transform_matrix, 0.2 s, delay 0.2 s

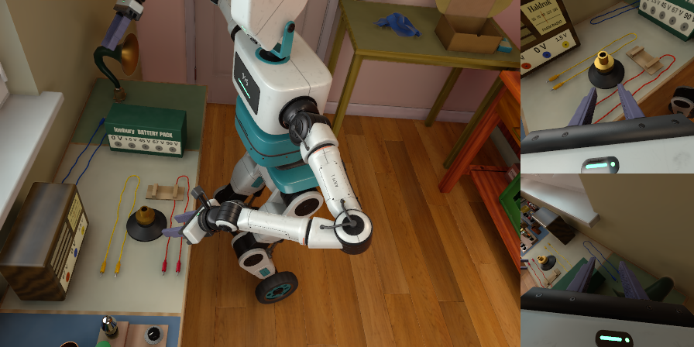R 491 -406 301, 62 42 -66, 24 -91 -35, 54. L 434 233 77, 45 -55 -70, -77 -64 0, 48. Base. Camera 552 933 1081, -32 -60 -73, -92 37 11
right matrix: 0.747 0.242 0.619 0.491 -0.057 -0.905 0.421 -0.406 0.662 -0.350 -0.663 0.301; gripper: 0.054
left matrix: 0.451 -0.769 0.453 0.434 -0.541 -0.639 -0.546 0.233 0.709 0.002 -0.705 0.077; gripper: 0.048
base: 0.000 0.000 0.000

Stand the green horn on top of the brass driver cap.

right matrix: 0.605 0.435 0.667 0.484 0.109 -0.875 0.471 -0.502 0.789 -0.212 -0.577 0.311
left matrix: 0.452 -0.769 0.453 0.434 -0.542 -0.639 -0.546 0.233 0.709 0.001 -0.705 0.077
